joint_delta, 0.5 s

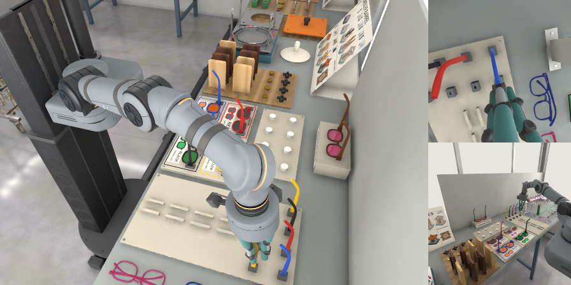R joints 54 -30 63 38 -21 84 -79, 663 -335 79, 16 -1 -99, 49 -87 8, 16. Torso joints 730. Camera 657 -666 768, -20 67 -72, 96 28 0

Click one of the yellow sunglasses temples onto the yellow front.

R501500500501500500500484
